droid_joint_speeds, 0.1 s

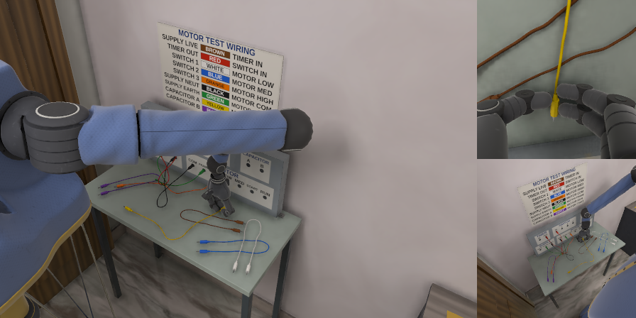R joints 81 50 -122 105 -52 -20 76, 645 -352 3, 8 -3 -100, 41 91 1, 7, tips 0 -18 159, 15 9 160, -15 14 160. Torso joints 905. Camera -417 -861 1178, 73 30 -61, 40 -91 3

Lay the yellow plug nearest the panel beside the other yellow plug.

[0.00, 0.00, 0.00, 0.00, 0.00, 0.00, 0.00, 0.97, 0.000, 0.000, 0.000, 0.000, -0.012, 0.000, 0.000, 0.000, 0.000, 0.000]
